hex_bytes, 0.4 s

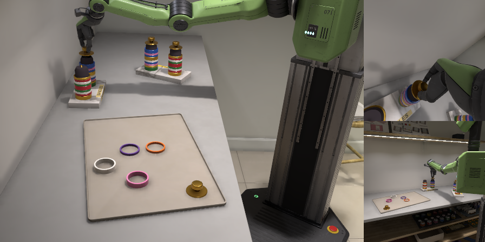R -341 476 1457, 0 100 0, -60 0 80, 14, tips 15 27 124, 15 66 125, 7 45 63, -10 43 56. Base. Camera 1450, 2 47 88, 100 -5 0

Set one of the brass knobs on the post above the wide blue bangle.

7FC7FA8438007FE80FFFF8077FD80E800800800800800800800800800800800800
